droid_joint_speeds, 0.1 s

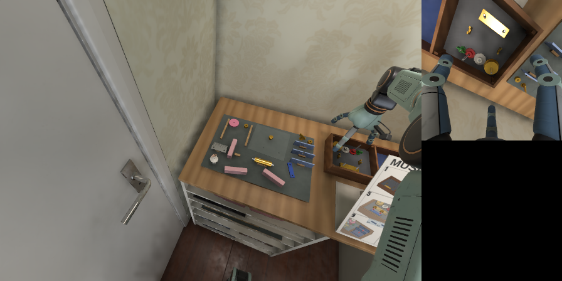R joints 8 51 57 1 65 -102, 636 -95 102, 0 0 -100, -5 100 0, 142, tips 0 -82 147, 70 41 147, -71 40 147. Torso joints 279. Base. Camera 40 236 699, 54 20 -82, 36 -93 0

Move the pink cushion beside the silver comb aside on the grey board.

[-0.01, -0.05, 0.02, 0.00, 0.03, 0.01, 0.00, 0.000, 0.000, 0.000, 0.000, 0.000, 0.000, 0.000, 0.000, 0.000, 0.000, 0.000, 0.000, 0.00]
